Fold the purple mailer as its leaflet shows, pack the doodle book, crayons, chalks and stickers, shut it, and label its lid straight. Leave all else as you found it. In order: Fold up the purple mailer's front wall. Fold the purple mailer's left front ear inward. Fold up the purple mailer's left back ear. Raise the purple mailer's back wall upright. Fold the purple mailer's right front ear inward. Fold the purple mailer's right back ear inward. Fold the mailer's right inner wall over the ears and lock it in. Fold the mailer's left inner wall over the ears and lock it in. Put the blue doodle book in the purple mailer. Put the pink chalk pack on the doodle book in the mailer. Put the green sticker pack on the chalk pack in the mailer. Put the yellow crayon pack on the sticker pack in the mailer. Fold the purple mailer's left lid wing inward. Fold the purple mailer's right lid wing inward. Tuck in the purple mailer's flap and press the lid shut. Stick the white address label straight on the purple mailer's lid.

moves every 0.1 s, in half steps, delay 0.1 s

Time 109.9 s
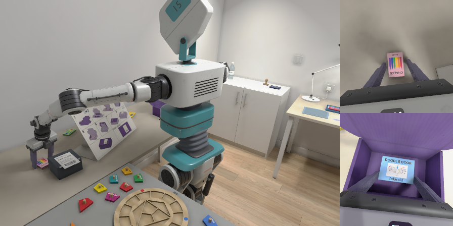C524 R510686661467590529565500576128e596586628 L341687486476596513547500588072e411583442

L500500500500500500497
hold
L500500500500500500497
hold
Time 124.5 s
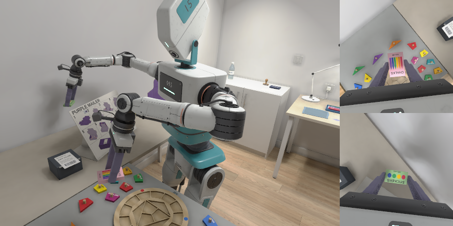C524 R354627561468595497489500599079e437571605 L451636405474596492471500596055e531566373

R525392481500480498500 L480538580502544500500e456508513
R528394478500480500500 L484530560502542500500
R539402472500480500500 L492516533502526500500
R554414463500480498500
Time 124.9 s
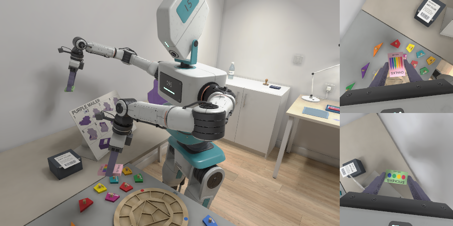C524 R360603557470595491474500596079e437565603 L447643421473596501503500600055e524568375

R568438452502480498500
R576466445500480500500
R568486452500480500500e510494509 L498500500
R555496463500482498500
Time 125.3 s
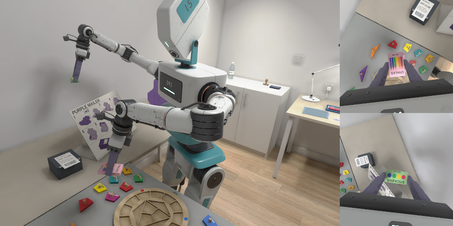C524 R375591546471595488459499591079e438563604 L446643421472596502504499600055e524568375

R532502478498488498500
hold
hold
hold
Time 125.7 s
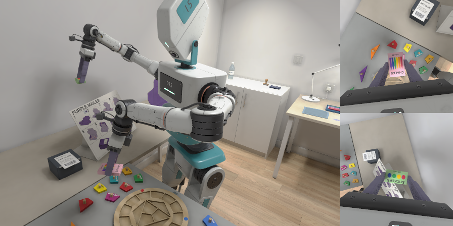C524 R381591542473595485452500588079e439563605 L446643421472596502504499600055e524568375

hold
B496500497
B488500492
B479500487
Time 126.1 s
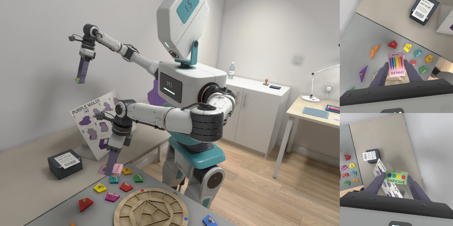C524 R382591543473595486453500588079e442563607 L446644422473596502505499600055e525568376

B472500483
B464501478
B457501473
L502498502 B451501469
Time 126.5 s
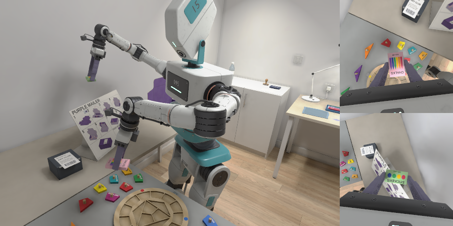C524 R394591556472595487457500590079e456563615 L453644432473596503510499600055e528568381

R503498503 B446502466
B441502463
B438502461
B435503459
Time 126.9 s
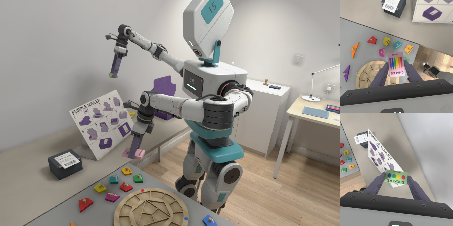C524 R426591585471595490469500595079e500563638 L469644454473596506521499598055e539568397

B433503458
B432503457
R502498500 B432503457
B433503458
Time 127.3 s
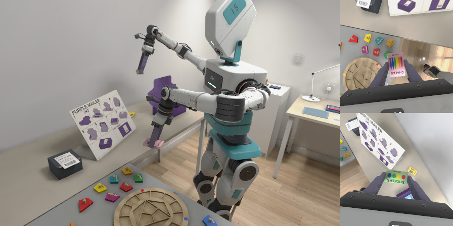C524 R460591608470595493480500598079e534563651 L488643473474596509533500595055e549568406

B435502459
B439502461
B443502464
B448502467
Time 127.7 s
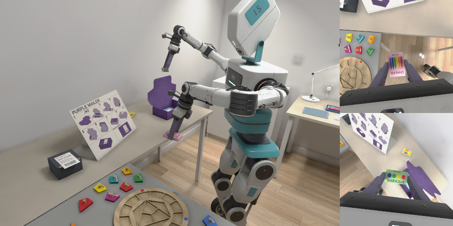C524 R505591631469595498494500600079e589563663 L513643493476596513546500589055e566568420

B453501470
B460501474
R496502499 B467501479
B474500484
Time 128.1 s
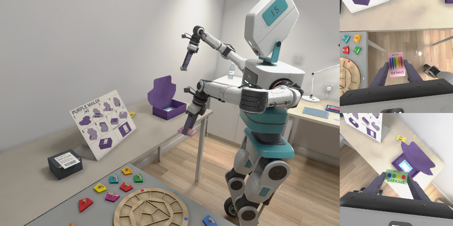C524 R532591641469595500502500600079e613563666 L529643503477596515553500585055e573568425

R497500497 L498502498 B482500489
B491500494
B499500496
R496502499 B506500491
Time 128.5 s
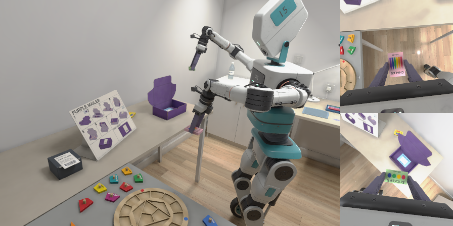C524 R544591644469595502506500600079e626563667 L536643507477596516556500583055e578568427

B513500481
B520499469
R499502504 B527499458
L497500503 B533499449
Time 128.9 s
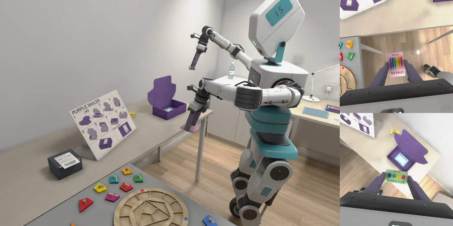C524 R546591653469595504513500599079e630563670 L528643516478596518562499579055e560569435

B537498442
R500500500 B541497435
R502500502 B545497430
L502500502 B547497426
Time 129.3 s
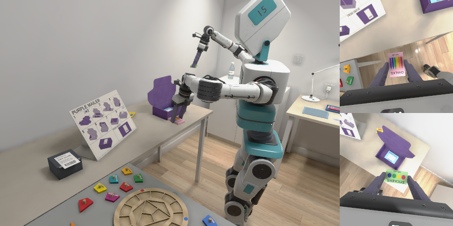C524 R553591674470595510531500595079e640563675 L510643544482596521576499566055e524568459

B548497424
R502500500 L502500500500502502500 B549496424
B548496425
L500498500500500500500 B546497428
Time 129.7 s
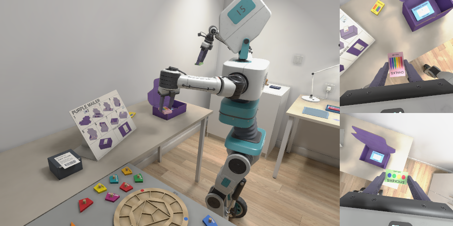C524 R568591698474595516553500585079e652563678 L495644581487596525589500545055e489568496

L500498500 B543497432
B540498438
B535498446
B529499454
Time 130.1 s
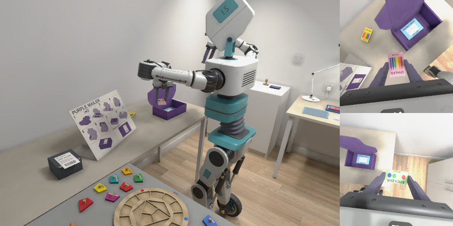C524 R585591716477595521569500572079e663563679 L489643616493596526597500526055e467568532

R498500498 B523499464
L501498496 B517500474
B510500485
R498498498 L498498498
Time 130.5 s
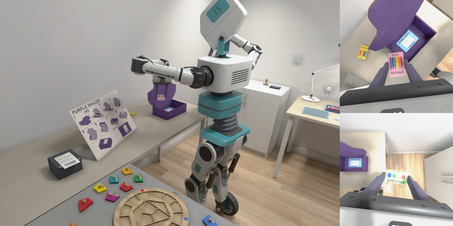C524 R594591723480595523576500565079e667563679 L489644634496596527599500516055e460568549

L498498498
hold
hold
hold
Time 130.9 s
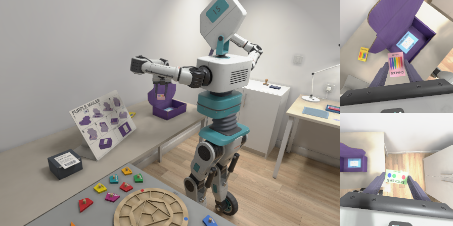C524 R594591723480595524576500565079e667563679 L489643634496596527599500516055e460568548

hold
R492536488500498500500 L519516527500496500500
R483574476500494500500 L537532555500492500500
R480598471500492500500 L550542571500490500500
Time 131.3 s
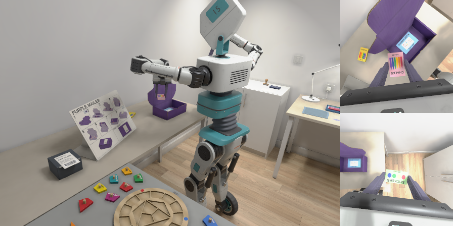C524 R593594721480595524576500565079e668564678 L491645636495596527599500517055e461569551

R477608466500492500500 L552544577500490500500
R474610461500494500500 L552546577500492500500
R474610461500494502500 L549552575
R475612464500492502500 L535568563
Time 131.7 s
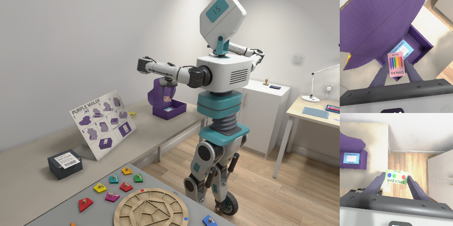C524 R588617714479595523572499569079e672571677 L502655653494596526597500524055e468574573

R475612464500492500500e500514502 L520584548502500500500
R475606464500494500500e490512508 L504590530
R475600464500494502500e483514511 L494584517
R480588469498492502500e483510511 L492568508
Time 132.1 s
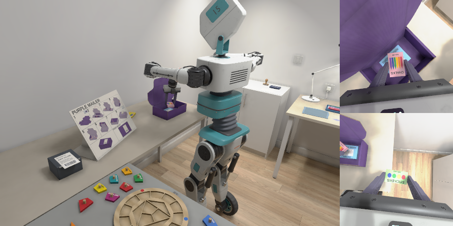C524 R582645705478595522568499573079e670576679 L507674664493596526597500525055e476587585

R484566478500492500500e485508511 L493548505502500500514
R492536488500496500500 L496526501
hold
hold
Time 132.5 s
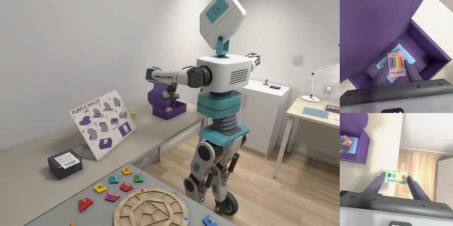C524 R579657701477595520565500576079e668577680 L506683665493596527597500525055e477591586

hold
hold
hold
hold
L502462498
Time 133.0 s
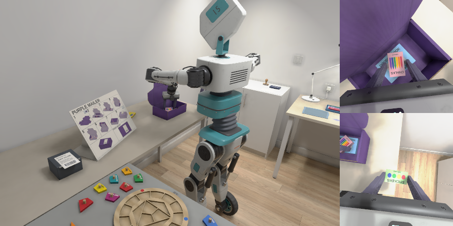C524 R579657701477595520565500576079e668577680 L506683665493596527597500525069e477591585

L503424495500498500500
L494404480498492500500
Re500500500 L481406465497482497500e476438470
L462430442497468497500
